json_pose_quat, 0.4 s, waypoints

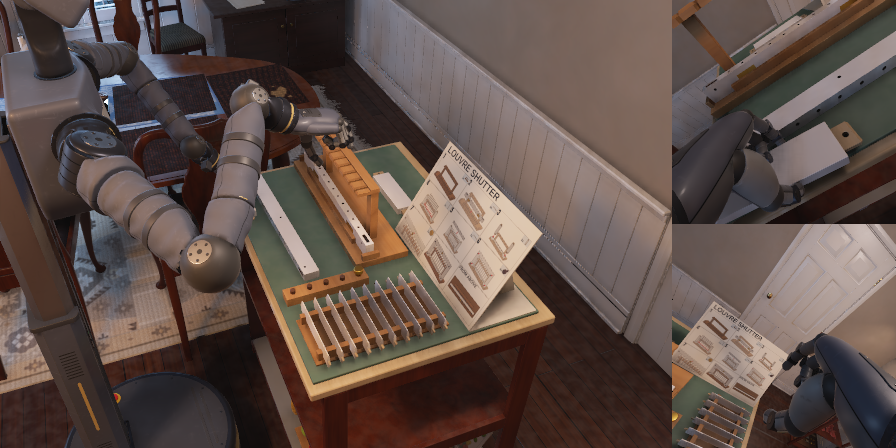R 520 -285 491, 34 -2 -94, 94 -5 34, 36, tips 15 11 124, 15 82 125, 7 43 75, -10 40 66, -21 40 59. L 450 256 29, 4 -17 -98, -99 9 -5, 32, tips 15 -14 124, 15 -78 125, 6 -44 71, -10 -41 63, -21 -40 57. Base. Camera 79 -1298 1191, 31 71 -63, 91 -41 -1
{"right": {"position": [0.520, -0.285, 0.491], "rotation": [0.126, 0.713, 0.679, 0.117], "gripper": 0.036, "thumb": [0.015, 0.011, 0.124], "index": [0.015, 0.082, 0.125], "middle": [0.007, 0.043, 0.075], "ring": [-0.010, 0.040, 0.066], "little": [-0.021, 0.040, 0.059]}, "left": {"position": [0.450, 0.256, 0.029], "rotation": [0.045, 0.668, -0.738, 0.077], "gripper": 0.032, "thumb": [0.015, -0.014, 0.124], "index": [0.015, -0.078, 0.125], "middle": [0.006, -0.044, 0.071], "ring": [-0.010, -0.041, 0.063], "little": [-0.021, -0.040, 0.057]}, "base": [0.000, 0.000, 0.000]}

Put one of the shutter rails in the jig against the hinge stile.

{"right": {"thumb": [0.015, 0.012, 0.124]}, "left": {"position": [0.450, 0.255, 0.033], "gripper": 0.017, "thumb": [0.017, -0.046, 0.116], "index": [0.019, -0.048, 0.117], "middle": [0.006, -0.044, 0.066], "ring": [-0.010, -0.040, 0.059], "little": [-0.020, -0.041, 0.053]}}
